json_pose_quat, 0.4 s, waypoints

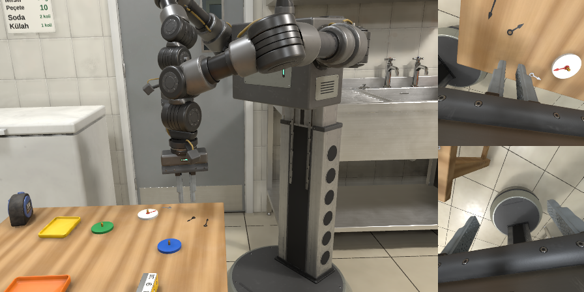R 454 -48 958, 0 0 -100, 0 -100 0, 110. L 556 136 838, -1 0 -100, 85 -52 -1, 18. Camera 996 832 1209, -59 -75 -28, -78 62 -3
{"right": {"position": [0.454, -0.048, 0.958], "rotation": [0.000, 1.000, 0.001, 0.000], "gripper": 0.110}, "left": {"position": [0.556, 0.136, 0.838], "rotation": [0.001, -0.872, -0.489, 0.005], "gripper": 0.018}}

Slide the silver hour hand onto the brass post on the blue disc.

{"left": {"position": [0.585, 0.095, 0.835], "rotation": [-0.001, -0.901, -0.434, 0.003]}}
